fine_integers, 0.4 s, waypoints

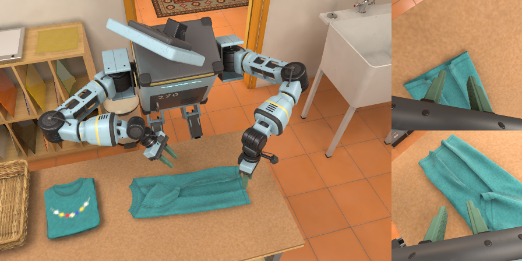R 418 -102 917, 33 57 -75, 83 -56 -5, 36. L 575 164 900, 16 -7 -99, 71 -68 16, 39. Base. Camera 1260 -228 2048, -64 17 -75, 26 97 0
41799,-10180,91661,-23379,-12173,-8408,3551,57479,16422,89962,27628,11915,1739,3871,0,0,0

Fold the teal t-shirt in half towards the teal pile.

42742,-847,91291,-26639,-7539,-8846,3851,59267,15601,89649,30794,6283,-89,3871,10,3,1
